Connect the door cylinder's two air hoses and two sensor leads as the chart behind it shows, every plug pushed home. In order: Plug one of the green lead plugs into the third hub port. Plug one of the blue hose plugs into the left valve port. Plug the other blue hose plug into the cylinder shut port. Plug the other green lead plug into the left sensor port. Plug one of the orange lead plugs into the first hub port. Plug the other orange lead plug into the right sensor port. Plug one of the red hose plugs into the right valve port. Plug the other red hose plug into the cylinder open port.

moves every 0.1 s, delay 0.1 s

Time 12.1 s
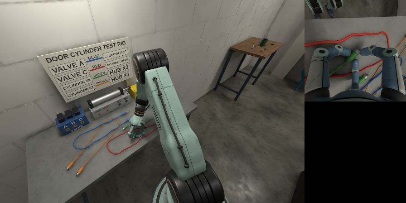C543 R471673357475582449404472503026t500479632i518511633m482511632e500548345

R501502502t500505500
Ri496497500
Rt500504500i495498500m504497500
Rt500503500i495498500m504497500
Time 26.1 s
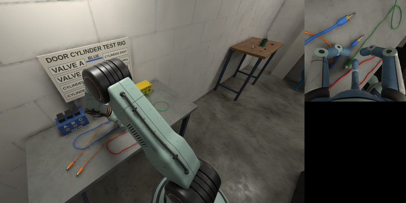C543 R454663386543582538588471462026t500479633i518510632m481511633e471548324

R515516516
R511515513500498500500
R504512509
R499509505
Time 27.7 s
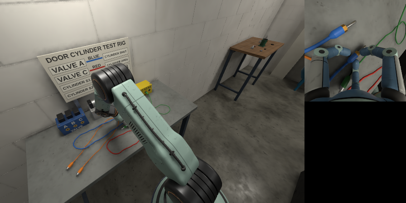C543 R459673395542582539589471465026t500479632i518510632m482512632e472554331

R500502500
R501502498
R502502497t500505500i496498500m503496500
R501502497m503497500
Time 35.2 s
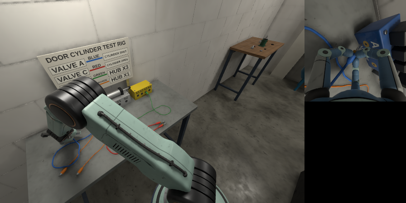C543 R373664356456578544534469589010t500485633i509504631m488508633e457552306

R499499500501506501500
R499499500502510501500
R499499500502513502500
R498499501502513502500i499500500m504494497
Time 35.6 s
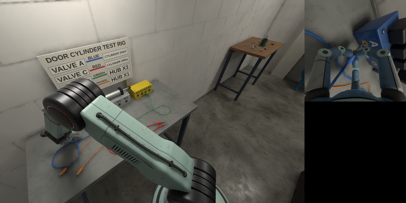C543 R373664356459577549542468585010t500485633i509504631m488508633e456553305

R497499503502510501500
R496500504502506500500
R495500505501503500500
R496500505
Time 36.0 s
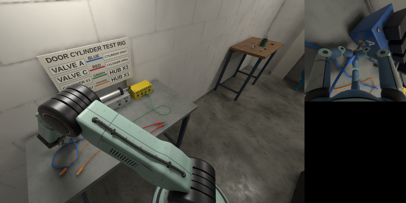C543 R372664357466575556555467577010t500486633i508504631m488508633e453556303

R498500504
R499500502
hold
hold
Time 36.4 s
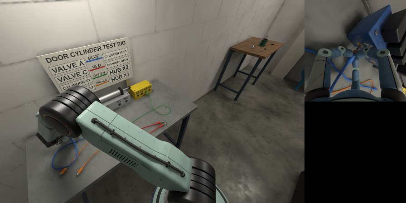C543 R371664359466575557555467577010t500486633i508504631m488508633e453557303

R500499500501500501500t500506496i498498498m506494496
R499500501503500503500t500509493i494496495m510491492
R498500503505500505500t500511492i492495493m512490490
R498500504507500506500i494497495
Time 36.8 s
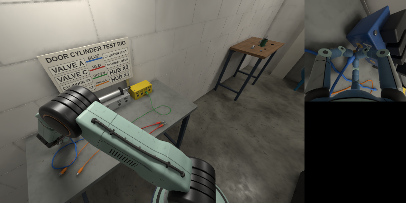C543 R371664359465573558556467576009t500486633i507503630m488509633e452557303

R497499505509500507500t500513491i494497497m513489489
R496499506509500507500t500514490m515487487
R496499506506500506500t500515488i494497497m517486484
R496499505504500504500i496498499
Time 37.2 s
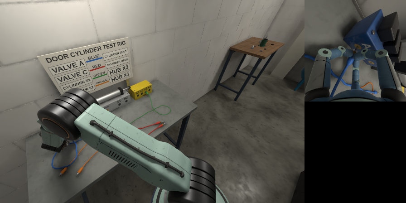C543 R370664360458563566559464572006t500485633i503502626m488509633e451559303

hold
R497499504i497498501
hold
Ri498499502m517485483
hold
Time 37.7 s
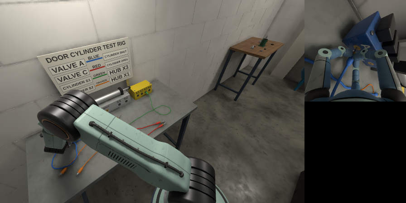C543 R370664361456559567560463571006t500485634i503501626m488509633e451559303

R498499503
R499500503t500516487i499499503m517484482
R499500502502500501500
R499501502504500503500i500500503
R498501503506500505500
R498500503507500506500t499516486i501501504m517483481
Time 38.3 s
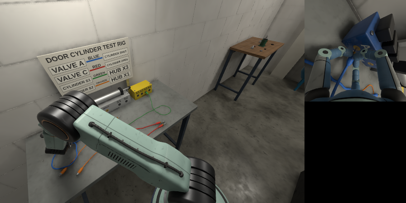C543 R370664361455557569561463570006t500485634i503501626m488509633e450560302

R498499503506500505500
R498499503504500503500
R498499502502501502500
R498499502i498499500m516483481
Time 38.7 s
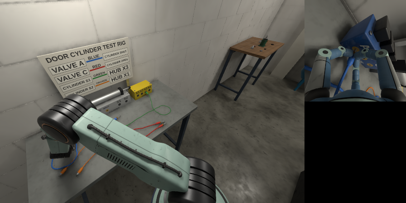C543 R369664361451548573563461568007t500486633i505503629m488509633e449563302

hold
hold
R500500500500500500500
hold
hold
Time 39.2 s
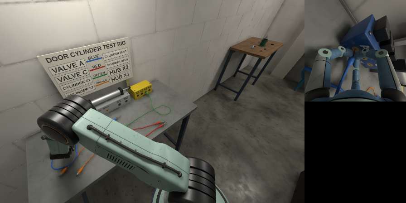C543 R369664361452548573564462567008t500486633i505503630m488509633e449563302

hold
Rt499515488i498499500m516486483
Rt500507495i499500500m507493494
Rt500499500i501500500m499500500
Rt500497500i502501500m498501500
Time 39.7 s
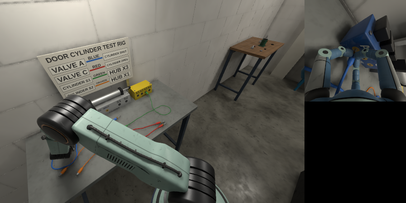C543 R369664361452548573564462567008t500486633i505503630m489510633e449563302

Rt500495500i504503500m496502500
Rt500495500i508505502m494502500
Rt500498499i508505502m495501499
Rm499499499
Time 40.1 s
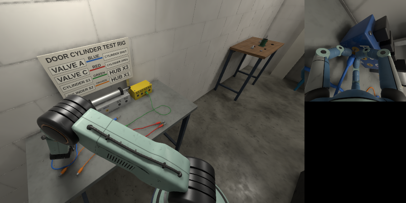C543 R369664361452548573564462567016t500481634i509505630m485511633e449563302

Ri504502502m501498500
R502501499502498500500t500501500i502501501m501498500
R504501496504496501500
R507501491507494502500
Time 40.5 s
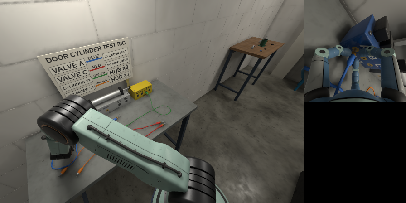C543 R369664361451547573563461567021t500481633i515509632m484510633e449563302

R510502487509492502500
R510503487508492502500
R507502490506494501500
R504502494504497501500
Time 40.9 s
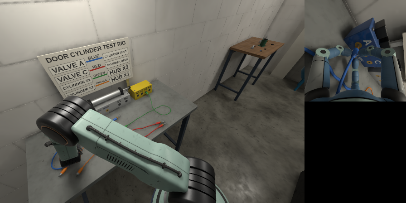C543 R373664356442537572557455569021t500482633i516509632m484509633e448564301

hold
R500501500500500500500
Rt500503500i498499500m502499500
Rt500505500i496498500m504497500
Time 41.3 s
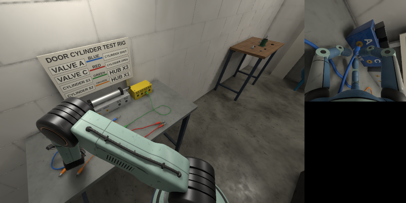C543 R374665355440534572555453569021t500482633i516509632m484509633e448565301

Rt500505500
Rt500505500i496498500m504497500
Rt500504500i496497500m505498500
Rt500504500i496497500m505498500
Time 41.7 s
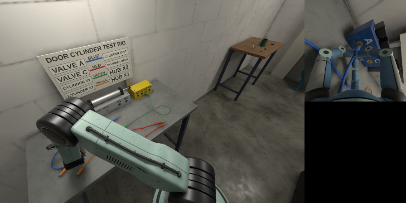C543 R374665355440534572555453569011t500487633i512507632m488507633e448565301

Rt500505500i496497500m505498500
Rt500505499i496498500m505497499
Rt500506499i496498500m501499499
Rt500500499i495498500
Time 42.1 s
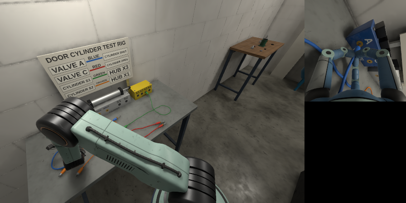C543 R374665355440534572555453569004t500491634i507504633m490506634e448564301

Ri495497500
hold
Rt500503498i498499498m503498498
Rt500509495i492496493m510495493
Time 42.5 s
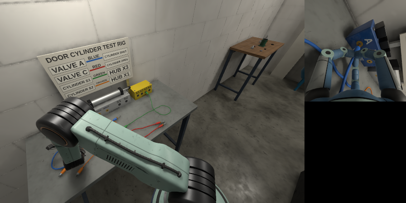C543 R374665355440534572555453569002t500490634i504502633m489506634e448564301

Rt500513491i486493486m516491487
Rt500515489i483491483m518489484
hold
R499500502
R498499503m518489485
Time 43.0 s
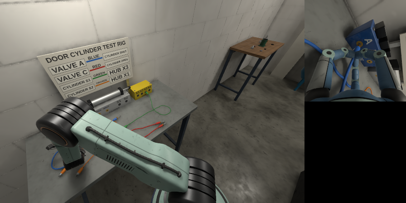C543 R374665355440534572555453569000t500492633i504502632m490506633e448564301

R496499505
R494500509
R492500512
R490499514
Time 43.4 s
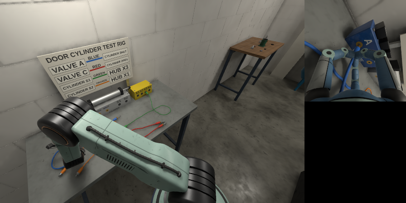C543 R373665356440535572555453569000t500492632i503502631m490505632e447565302

R489500515i484491485
R491501512
Rm518490486
hold
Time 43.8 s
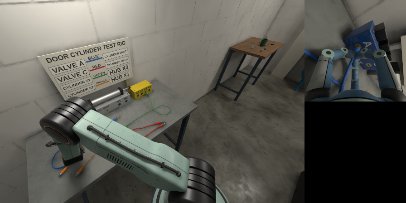C543 R371664359440535572555453569000t500492631i503502631m490505632e447566304

R493500510
Ri484491486
hold
Rt500510493i488493489m515492489
R494500508t500500498i500500497m504498496
R496500506t500490501i512507501m494504500
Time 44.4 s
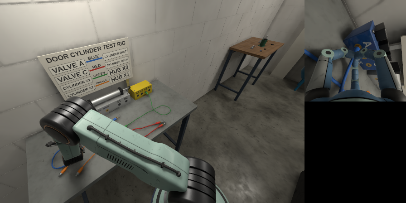C543 R371664359440535572555453569000t500491631i503501630m490505631e447566304

R498500503t500487503i515510503m492506502
R501499499t500487504i517510504m491507503
R504499496t500493502i508505502m495504502
R505495494t500499500m498501501
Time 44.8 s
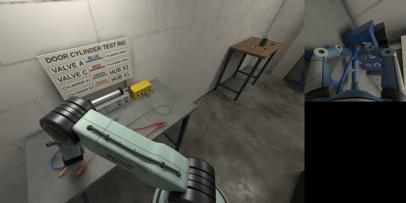C543 R372665358440534572555453569026t500478633i518510632m482510632e448566303

R505492493
R507487491i499500500
R509480489t500498500i501501500m499501500
R511479488500498500500t500488502i512507504m488507504
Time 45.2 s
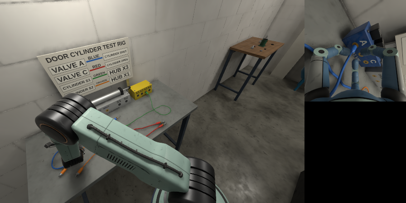C543 R374660354439534572555453569028t500478633i519511633m481511633e449561301

R512484490499494500500t500484509i517509512m483510512
R515488494497489499500t500480513
R519491498496485499500i511506509m489506509
R523493502494484499500m495503504
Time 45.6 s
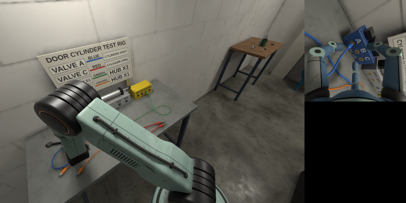C543 R380653351432536563546454576065t500459644i535520644m465520644e455551301

R527495506493484499500
R529496510492484499500
R530498514492485499500
R531499517492486498500
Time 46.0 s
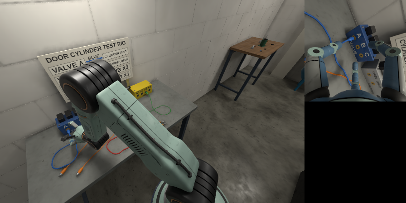C543 R392651353420543541526462589074t500455646i539522646m461522647e467543311

R532500520492487497500
R532500523494488496500
R532501524495488495500
R532502525496487494500
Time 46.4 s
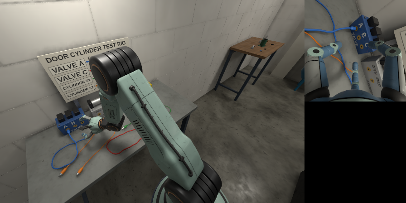C543 R405651361416550522507470595074t500455646i539522646m461522647e479539322

R531502526498487493500
R530503525500487491500
R529503524502486489500
R528503523503485487500
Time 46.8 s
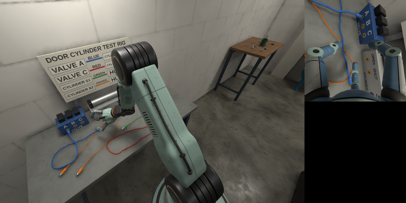C543 R419652372420560505485472595074t500455646i539522646m461522647e489539331

R527503522505485486500
R524502519507485485500
R521502515507486484500
R517501512506490487500
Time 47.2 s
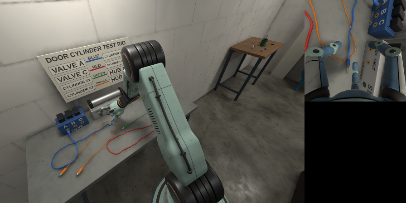C543 R431654381435575494458470586074t500455646i539522646m461522647e495539334

R513501510504496492500
R508500506
hold
hold
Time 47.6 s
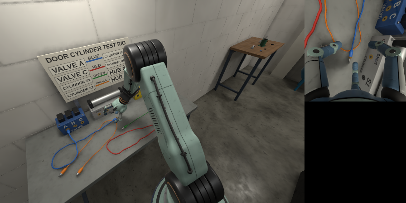C543 R436654384443582494451471582074t500455646i539522646m461522647e496538334

hold
hold
hold
R496505500
R490510501
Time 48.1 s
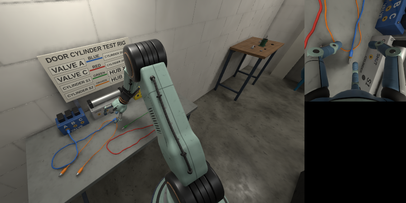C543 R436654384443582494451471582074t500455646i539522646m461522647e496538334

R485515502
R482518502
R484519501500499500500
R488518501
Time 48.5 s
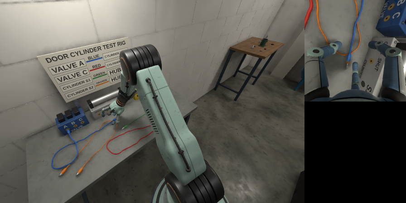C543 R430660385443582494450471582074t500455646i539522646m461522647e492544337

R494516501
R499514500
R503509497
R506505494
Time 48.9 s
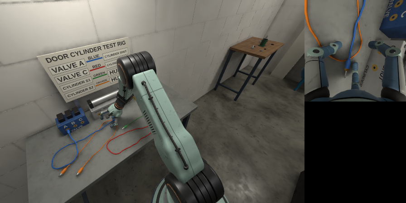C543 R427668385443582494450471581074t500455646i539522646m461522647e489549340

R510501489
R514500485m499499500
R512496488
R507490493
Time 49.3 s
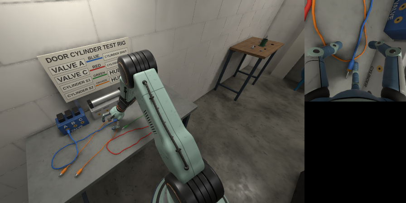C543 R431669381443582494450471581073t500456646i539522646m462523647e490547339

R502487497
R500487499499501500500t500505496i495497495m505497494
R500491500498504502500t500510492i490494487m511494487
R500495501497507505500t500513487i489494487m511494487
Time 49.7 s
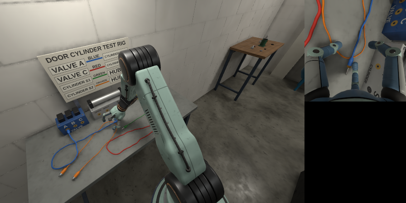C543 R433664379443582494450471582071t500456646i538522646m462521646e492542336

R500497501495513509500t500512490i491495491m509495491
R499497500494519511500i491495497m509495497
R499496500495523512500i491495499m506497499
R500496500496524512500t500502500i495497500m505497500
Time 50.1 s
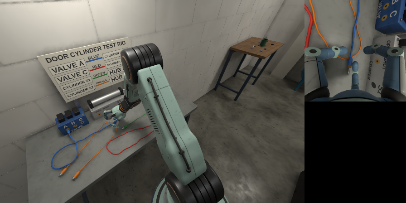C543 R432662379433574501470473592041t500472633i525514633m475514633e494541336

R500496501498524511500t500504500i497498500m504498500
R500496501499523509500t500506500
R499497500501523506500t500500499i496498499m504498499
R499497500503522504500t500500498i494497497m506497497
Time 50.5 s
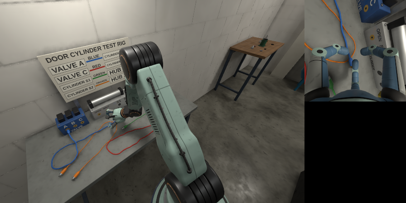C543 R432659380426563523509475597030t500476633i519511633m481511633e493540334

R499498499504521502500t500500499i498499499m501499499
R499498500505520501500t500504499i498499498m502498498
R499499500506519499500t500503501i503502502m497501502
R499499499506519498500
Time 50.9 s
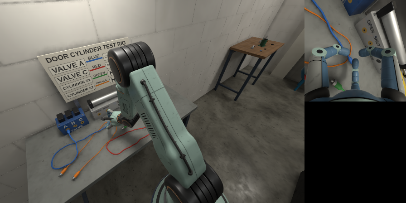C543 R432658380435558548539472587024t500477632i516509631m484509631e487538328

R498499499507519497500
R498499499507519497500
R498499499507520496500i501500500m499501500
R497499500506521495500
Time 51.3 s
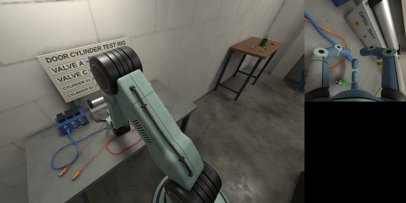C543 R432658381453555569560462570026t500479632i518511633m482510633e478539321

R497500499505521496500
R497500499504522497500
R497501500503524498500
R496501499501525499500
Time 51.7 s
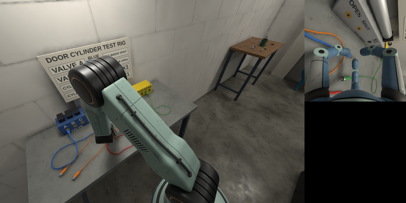C543 R432658381481551584576454545027t500479633i519510633m481511633e468543314

R497501499498526500500
R497502500495528502500
R498503500493528505500
R499502500491527506500
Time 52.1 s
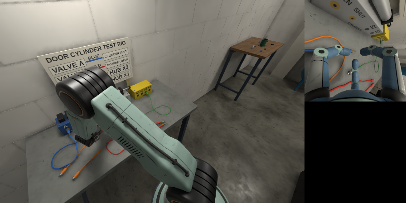C543 R433658381514554583588455514027t500479633i519510633m481511633e462548311

R500502500489526507500
R499503499487525509500
R500503500486524509500
R501503500487521509500
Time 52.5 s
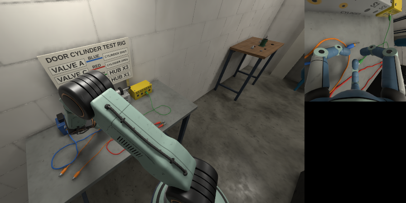C543 R433660380537569562592465485027t500479633i519510633m481511633e461551313

R500503500490515507500
R499503500493509505500
hold
hold
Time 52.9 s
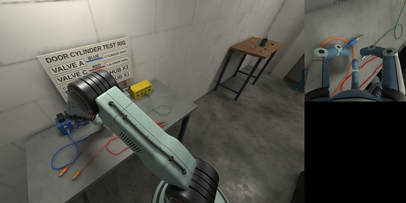C543 R433662379541581541590471468027t500479633i519511633m481511633e463553318

R500500499
hold
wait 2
R503502504500501500500
R506505508
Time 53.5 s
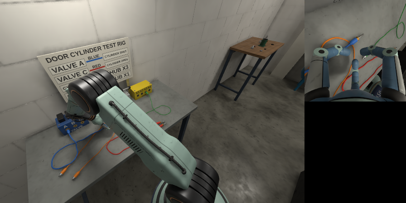C543 R433662379541582541590471468027t500479633i519511633m481511633e463553318

R510509513500502500500
R514512518500503500500
R516513520500503500500
R515512519500503500500
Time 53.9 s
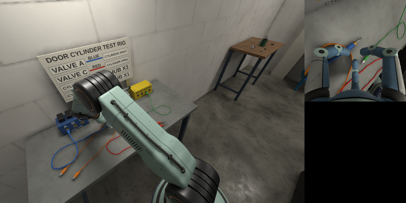C543 R437665384542582539589471465027t500479633i519511633m481511633e463556322

R511512514500502500500
R507512510
R503511505500501500500
R500509501
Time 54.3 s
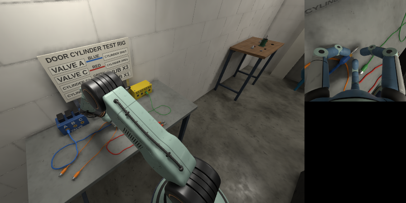C543 R442671391543582537588471462027t500479633i519511633m481511633e464560327

R498505498
R496502496
R493502494
R492502493
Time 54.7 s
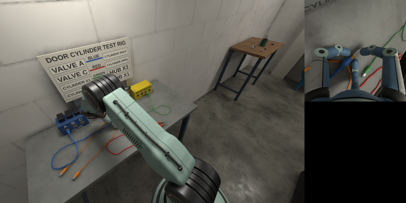C543 R441673391544582537587471461027t500479632i519511633m481511633e463562328

R494501494
R496501496t500498501
R498501498
hold
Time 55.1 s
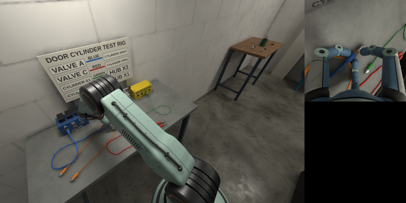C543 R439673388543582537588471461026t500480632i519510633m481511633e462562326

hold
Rt500498502
Rt500497502
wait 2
R497501499
R496501498t500504501i495498500m504497500
R497502498t500505500
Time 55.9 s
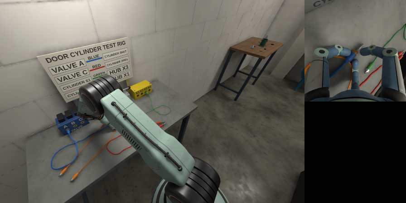C543 R438673388543582537588471461027t500479633i519511633m481511633e462562326

Rt500505500i495497500m504497500
R500502500t500505500i495497500m505497500
Rt500504500i495497500m505497500
Rt500500499i499499499m501499499
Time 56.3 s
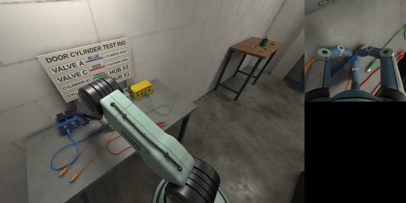C543 R437673388543582537588471461016t500484633i513508633m485508633e462563326

Rt500502498i496497498m505497497
R500500500t500504497i493496496m507496495
R500498500i494496497
R501495499i494496497
